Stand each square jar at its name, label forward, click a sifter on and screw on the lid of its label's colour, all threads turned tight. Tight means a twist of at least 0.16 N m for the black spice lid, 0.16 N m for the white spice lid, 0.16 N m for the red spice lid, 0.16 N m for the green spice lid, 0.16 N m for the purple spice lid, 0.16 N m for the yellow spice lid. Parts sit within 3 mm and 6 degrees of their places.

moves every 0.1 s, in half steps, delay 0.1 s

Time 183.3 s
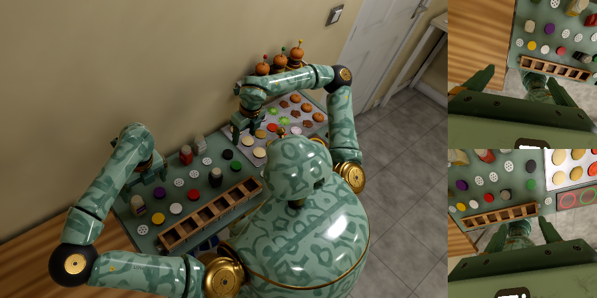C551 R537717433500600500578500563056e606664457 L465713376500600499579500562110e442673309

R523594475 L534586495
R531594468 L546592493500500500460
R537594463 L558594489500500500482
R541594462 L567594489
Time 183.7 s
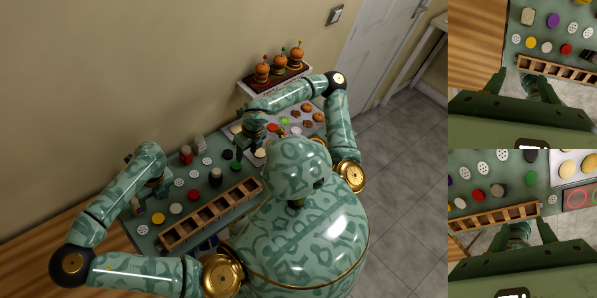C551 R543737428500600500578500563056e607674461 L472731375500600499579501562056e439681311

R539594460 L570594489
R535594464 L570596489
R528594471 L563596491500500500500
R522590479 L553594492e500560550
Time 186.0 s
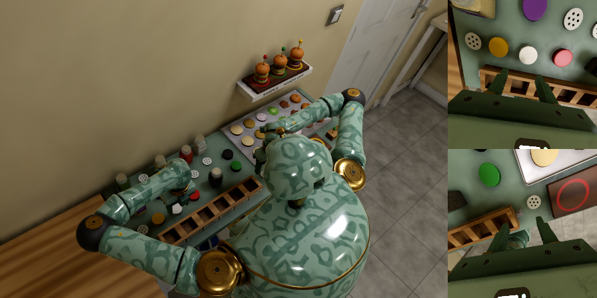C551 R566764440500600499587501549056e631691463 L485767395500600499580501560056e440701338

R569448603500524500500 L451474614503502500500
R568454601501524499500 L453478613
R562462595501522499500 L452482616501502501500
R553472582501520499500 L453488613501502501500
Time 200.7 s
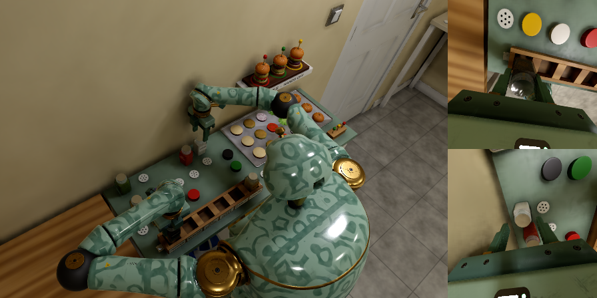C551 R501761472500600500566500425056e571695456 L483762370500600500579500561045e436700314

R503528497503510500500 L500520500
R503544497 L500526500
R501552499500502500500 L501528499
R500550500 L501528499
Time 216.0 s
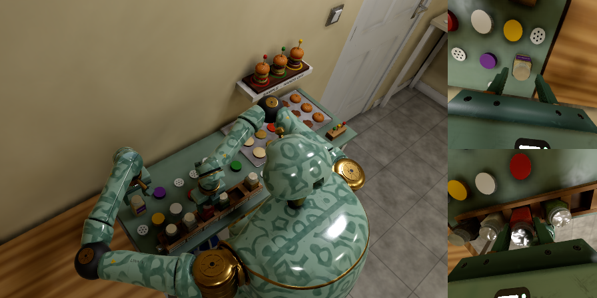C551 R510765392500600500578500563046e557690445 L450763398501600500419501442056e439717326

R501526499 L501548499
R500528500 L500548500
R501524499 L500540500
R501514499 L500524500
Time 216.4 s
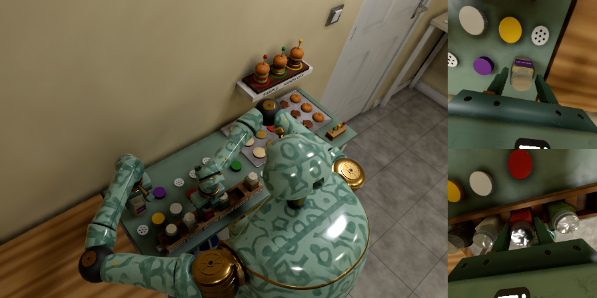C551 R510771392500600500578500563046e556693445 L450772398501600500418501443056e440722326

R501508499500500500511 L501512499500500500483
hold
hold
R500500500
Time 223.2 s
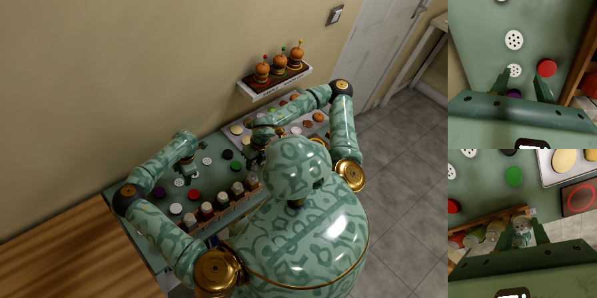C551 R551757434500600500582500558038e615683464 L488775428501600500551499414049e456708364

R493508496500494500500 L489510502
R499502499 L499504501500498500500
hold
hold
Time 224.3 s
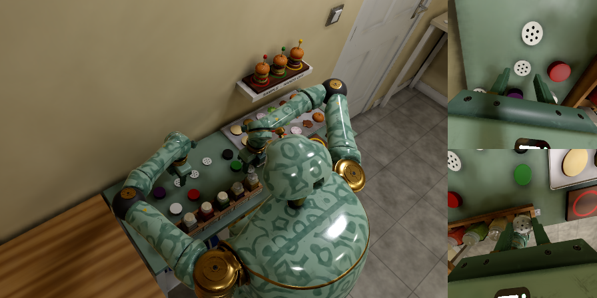C551 R549758432500600500578500563038e611684464 L484778429500600500562500421049e455710363

L504520502
L503528500
L500532500
L500524500
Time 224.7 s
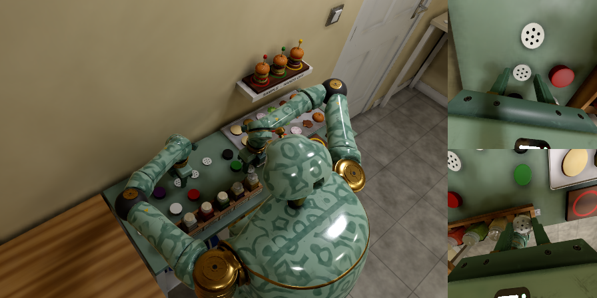C551 R549758432500600500578500563038e611684464 L485783430501600500562499421049e456713364

L500510500501500501483
hold
L501500499500500500500
hold
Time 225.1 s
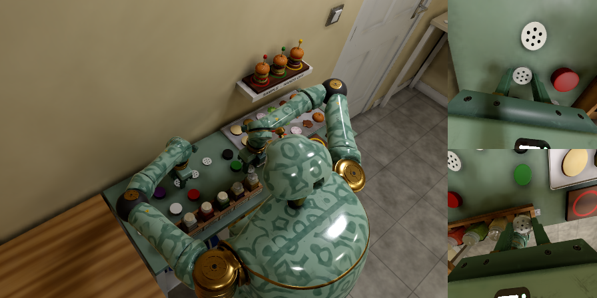C551 R549758432500600500578500563038e611684464 L485785430500600500562500421038e457715364

L501500499500500500493
L501498499
L500498500500500500504
L500494500
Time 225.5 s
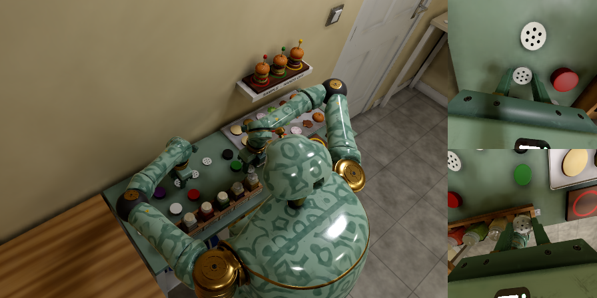C551 R549758432500600500578500563038e611684464 L485785430500600500562500421038e457715364

L503488497500496500500
L510474485500482500500
L519460471500460500500
L537442449500428500500
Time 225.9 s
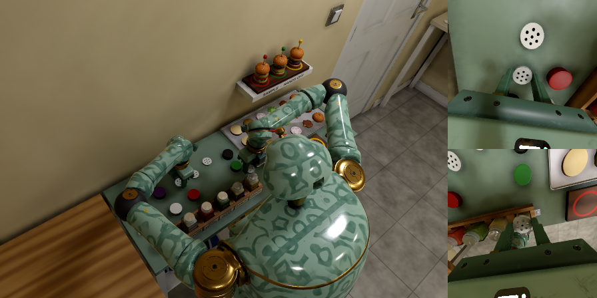C551 R549758432500600500578500563038e611684464 L486782428500600500568500427038e456713364

L552428429500402500500
L561420418500390497500
L561422416500386497500
L562434417497384497500
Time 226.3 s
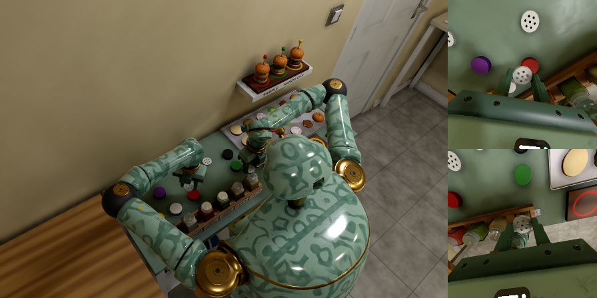C551 R549758432500600500578500563038e611684464 L496767414500600501599500487038e452698359

L559450420497390497500
L549468435499412499500
L531482454499440499500
L516492476499468499500
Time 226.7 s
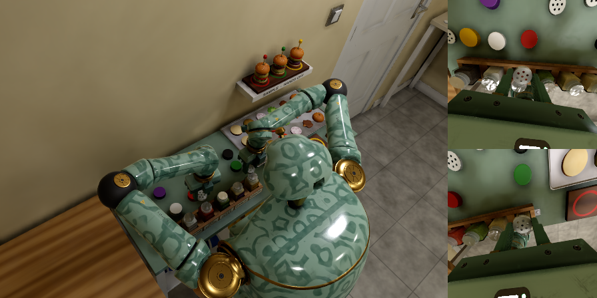C551 R549758432500600500578500563038e611684464 L507758399500600501585500553038e453680356

hold
hold
hold
hold
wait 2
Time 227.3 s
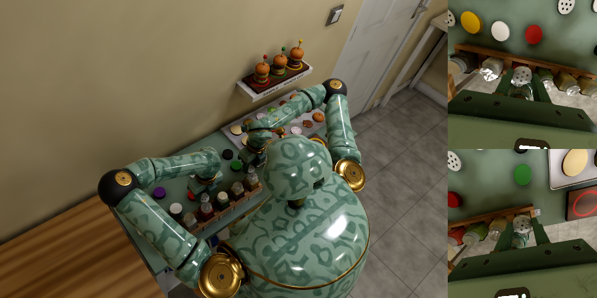C551 R549758432500600500578500563038e611684464 L508758398500600500579500561038e454677356

R506500492 L505500490
R510502485499500501500 L509500483497500500500
R515502478 L513502476
R516504476 L513504476
R513508482 L511510479
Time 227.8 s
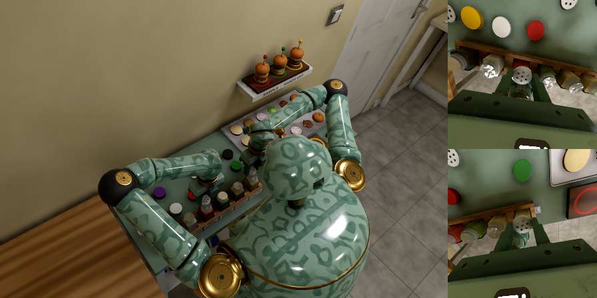C551 R551759430500600500578501563038e612684464 L510758395500600499579500561038e454677356

R507512488 L506512486
R504512493 L503514494
R503512497 L501514499
R500510500 L500512500
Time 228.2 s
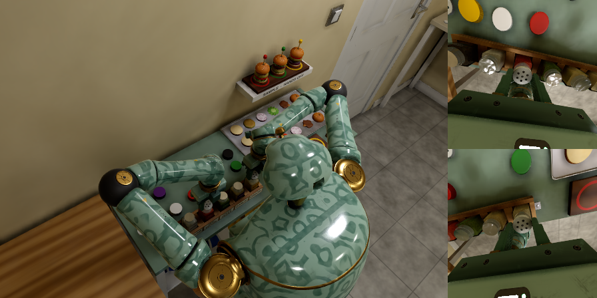C551 R553761427500600499578500563038e612685465 L511761392500600499579501561038e454678357

R500508500 L501508499
hold
R500502500501500501512 L500504500500500500512
hold
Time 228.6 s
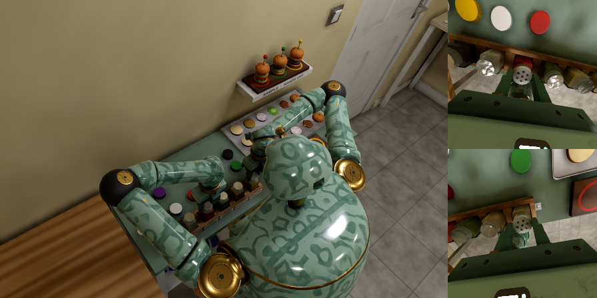C551 R553763427500600499578501563038e612686465 L511762392500600499579501561038e454679357

hold
hold
hold
hold
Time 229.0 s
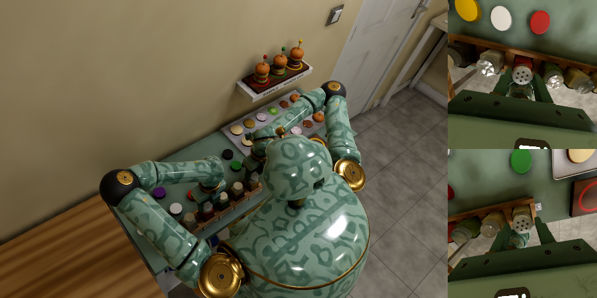C551 R553763427499600500578501563050e612686465 L511763392500600499579501561050e454679357

R501498499 L501498499
R501494499 L501494499
R501490499 L501488499
R501486499 L500484497
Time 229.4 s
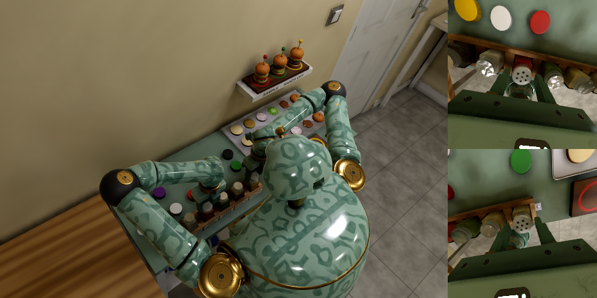C551 R553762427499600500578501563050e612686465 L511762392500600499579501561050e454679357

R501484499500500500494 L500482497500500500494
R499486499 L500486500
hold
R500498500
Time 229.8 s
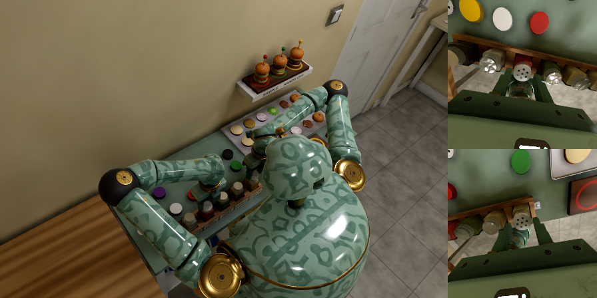C551 R553760427499600500578501563044e613685465 L511759392500600499579501561044e454677356

R500500500500500500474 L501500499500500500474
L501500499
R501502499 L501502499
R501506499 L500506500
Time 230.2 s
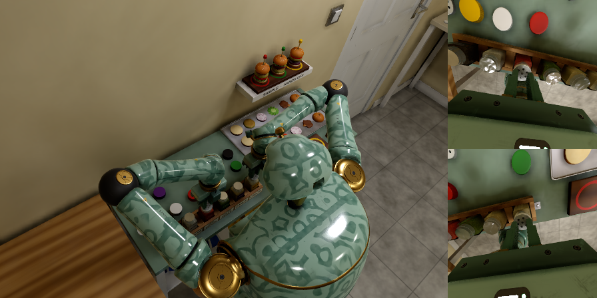C551 R553760427499600500578501563018e613685465 L511759392500600499579501561018e455677356

R500508500 L500508500
R500514500 L500514500
R500518500 L500520497e494520505
R501520499 L500520497
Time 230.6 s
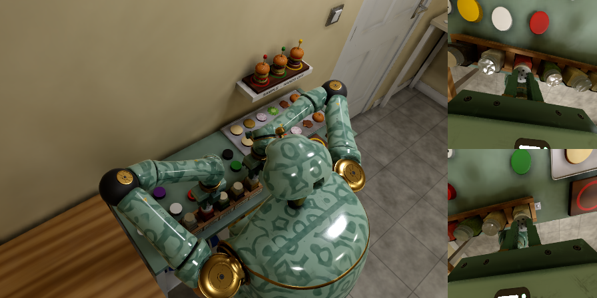C551 R553761427499600500578501563018e612686465 L511761392500600499579501561018e454678357

R500524500499500499500 L499524499
R500524500 L500526497
L500524497
R500518500 L500518497
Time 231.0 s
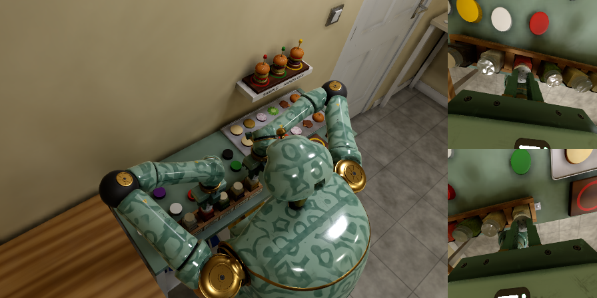C551 R553762427499600501578500563018e612686465 L511761392500600500579500561018e454679357

R500508500 L500508497
R500496500 L500496497
R500484500500500500532 L499484499
R491482505 L494480503
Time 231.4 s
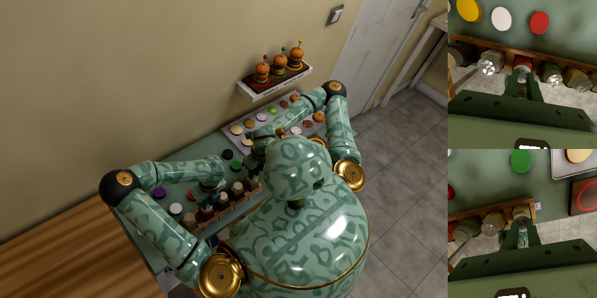C551 R553761427500600500578500563018e612686465 L511761392500600499579500561018e454679357

R480490514 L484486509500500500532
R452500534 L461496526
R429504553 L436506540
R410512565 L415518552
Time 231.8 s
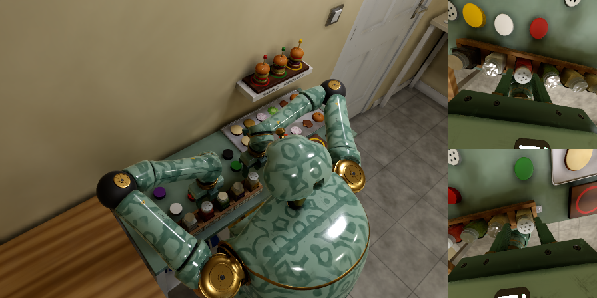C551 R548759430500600500578500563050e609685465 L507758395500600499580501561050e453678354

R403526572 L400528561
R400548575 L395538566
R399564576 L395546569
R404570571 L395548569
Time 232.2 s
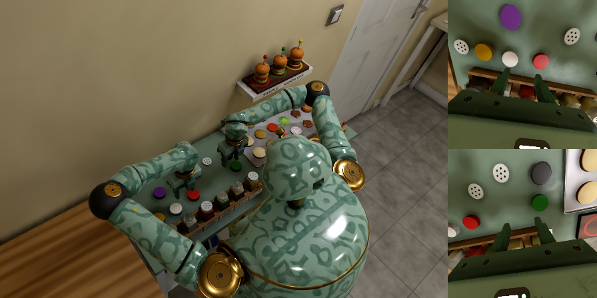C551 R529765444500600500578500563050e595688464 L488764407501600499579500561050e448686351

R416562562 L393546567501498501500
R441544545 L395542566
R464524526 L399536565
R484510512 L410528559
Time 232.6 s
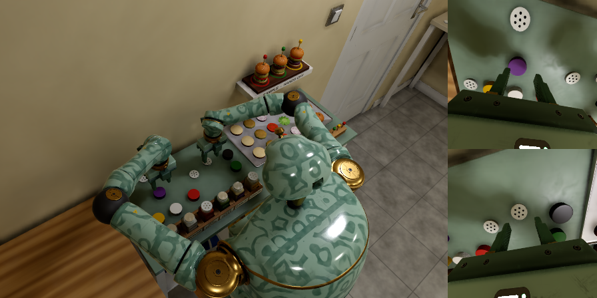C551 R512777457501600499578500563050e580697461 L466774420501600498579500561050e448697354

L426518550
L452510534
L474506519
L488502508
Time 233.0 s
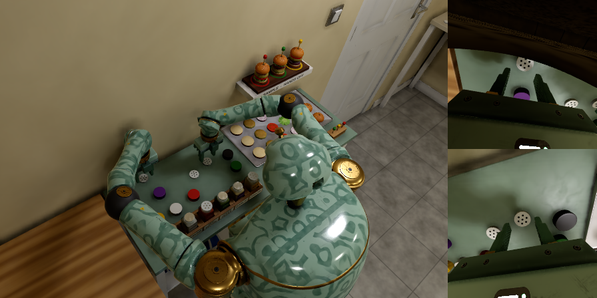C551 R509779458500600500578500563050e578699460 L450778430501600498579500561050e453704361

hold
hold
hold
hold
hold
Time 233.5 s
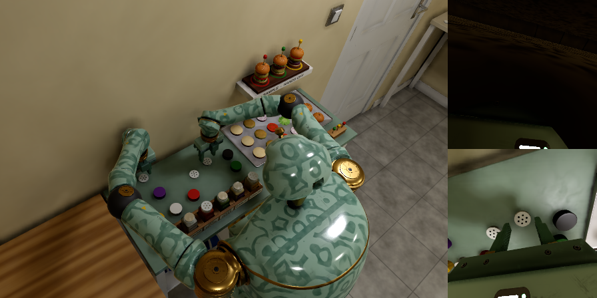C551 R509779458500600500578500563050e578699460 L449779432500600499579500561050e453705362

hold
R500512497 L503500503
R502524496 L505504506
R503534497 L507512507
R501532499 L505520506503500500500
R501524499 L503528503
